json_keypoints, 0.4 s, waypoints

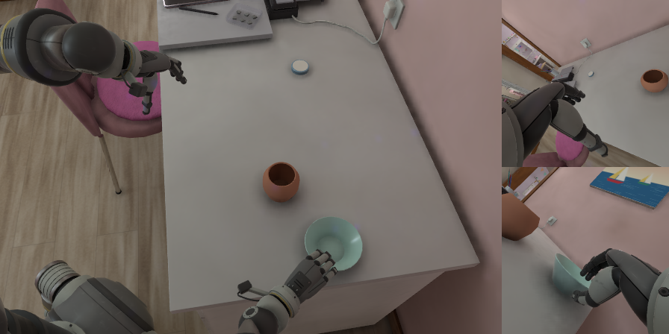R 543 -401 50, 66 -11 -74, 73 -13 67, 27, tips 13 19 104, 18 59 105, 3 58 105, -10 59 102, -23 60 92. L 561 -6 318, 0 0 -100, -100 0 0, 81, tips 13 10 103, 18 -89 104, 3 -90 105, -11 -90 102, -24 -88 86. Camera 239 -457 898, 42 32 -85, 59 -80 -1
{"right": {"points": [463.8, -387.7, 138.8, 525.8, -398.2, 33.9, 560.3, -404.3, 65.5], "thumb": [13.0, 18.7, 104.2], "index": [17.6, 58.6, 105.2], "middle": [3.5, 58.4, 105.1], "ring": [-10.4, 58.8, 102.3], "little": [-23.2, 59.9, 91.6]}, "left": {"points": [560.9, -6.4, 438.5, 510.5, -6.3, 318.5, 611.1, -6.4, 318.5], "thumb": [12.7, 10.3, 103.3], "index": [17.7, -89.0, 104.3], "middle": [3.4, -89.5, 105.3], "ring": [-10.5, -90.1, 102.1], "little": [-23.6, -87.9, 85.7]}}

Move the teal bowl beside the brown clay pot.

{"right": {"points": [472.7, -389.2, 126.9, 538.3, -401.2, 25.6, 564.4, -405.8, 49.2], "thumb": [13.0, 23.1, 104.2], "index": [17.6, 51.7, 105.2], "middle": [3.5, 50.3, 105.1], "ring": [-10.4, 50.7, 102.3], "little": [-23.3, 51.7, 91.6]}, "left": {"points": [560.8, -6.2, 438.7, 510.5, -6.2, 318.7, 611.1, -6.2, 318.7]}}
